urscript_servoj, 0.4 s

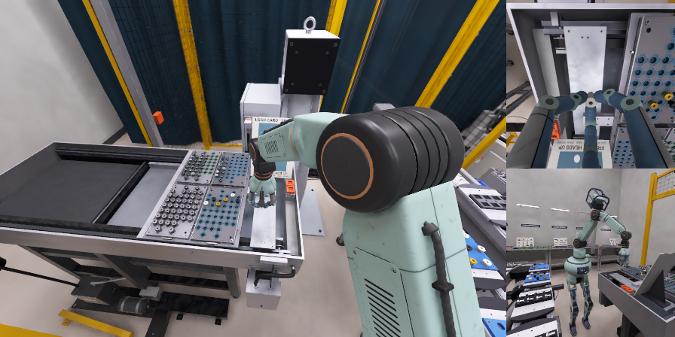R joints -21 29 94 -3 52 -33, 488 185 65, 0 -1 -100, 56 83 -1, 12, tips 0 -14 145, 12 7 145, -12 7 145. Torso joints 302. Base. Camera 54 211 626, 75 1 -66, 2 -100 0
servoj([-0.3636, 0.5086, 1.6327, -0.0542, 0.9103, -0.5761])
rq_move(233)
set_thumb([0.000, -0.014, 0.145])
set_index([0.012, 0.007, 0.145])
set_middle([-0.012, 0.007, 0.145])
set_torso([0.302])
set_base([0.000, 0.000, 0.0000])

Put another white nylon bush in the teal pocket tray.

servoj([-0.4828, 0.6841, 1.3558, -0.0538, 1.0113, -0.5378])
rq_move(255)
set_thumb([0.000, 0.004, 0.135])
set_index([-0.010, -0.006, 0.130])
set_middle([0.010, -0.006, 0.130])
